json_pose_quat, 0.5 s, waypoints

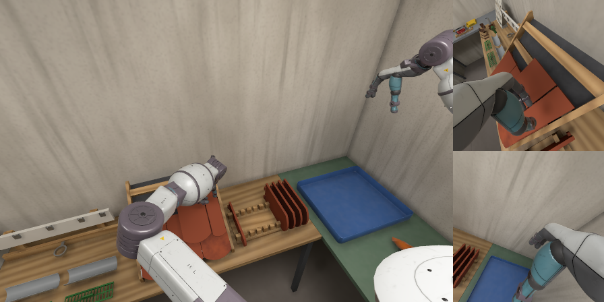R 722 -382 763, 0 0 -100, 100 0 0, 119, tips 21 -14 152, 30 130 154, 6 130 155. L 766 359 277, 20 -31 -93, 9 -94 33, 28, tips 22 -34 153, 30 -82 154, 6 -82 155. Base. Camera -30 324 1182, 79 -7 -61, -13 -99 -5
{"right": {"position": [0.722, -0.382, 0.763], "rotation": [0.000, 0.707, 0.708, -0.001], "gripper": 0.119, "thumb": [0.021, -0.014, 0.152], "index": [0.030, 0.130, 0.154], "middle": [0.006, 0.130, 0.155]}, "left": {"position": [0.766, 0.359, 0.277], "rotation": [0.164, 0.980, 0.062, 0.094], "gripper": 0.028, "thumb": [0.022, -0.034, 0.153], "index": [0.030, -0.082, 0.154], "middle": [0.006, -0.082, 0.155]}, "base": [0.000, 0.000, 0.000]}

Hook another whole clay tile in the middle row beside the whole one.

{"right": {"position": [0.721, -0.381, 0.764], "rotation": [0.000, 0.706, 0.708, 0.000]}, "left": {"position": [0.787, 0.155, 0.266], "rotation": [0.117, 0.990, 0.084, 0.011], "index": [0.029, -0.082, 0.154], "middle": [0.005, -0.082, 0.154]}}
